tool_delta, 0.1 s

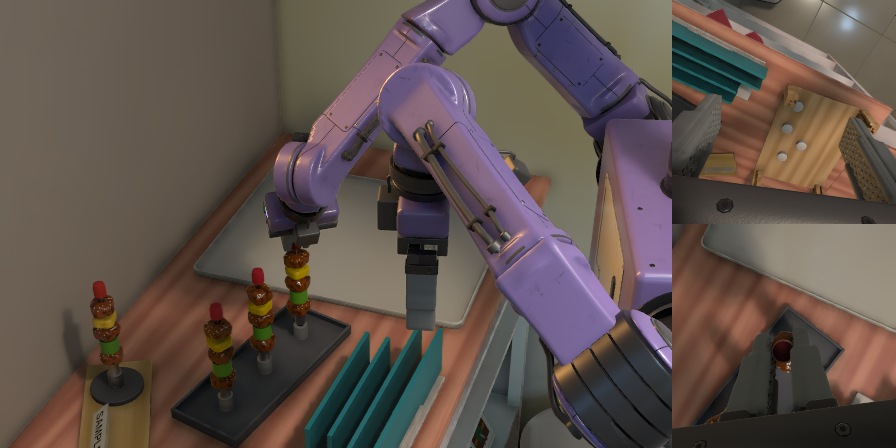R -82 896 1300, -13 84 53, 97 0 25, 16. L 72 687 903, 0 100 0, -11 0 -99, 94. Base. Camera 1089, -1 56 83, 100 3 0

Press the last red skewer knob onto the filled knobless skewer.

R497501504500500500484 L501500500 B500500500
